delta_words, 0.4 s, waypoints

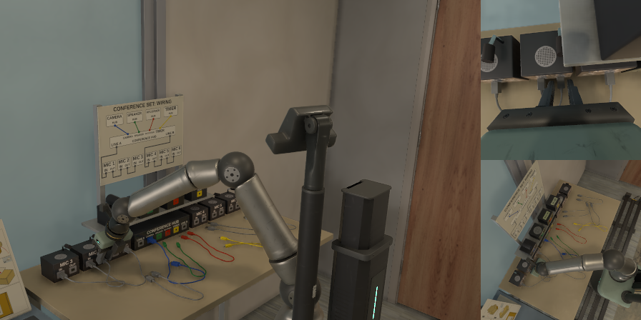R -400 771 1475, -38 87 32, 65 1 76, 25. Base. Camera 806, 1 28 96, 100 -4 0

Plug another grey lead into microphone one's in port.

R right 20 up 6 near 12 tipaway 0 B500500500
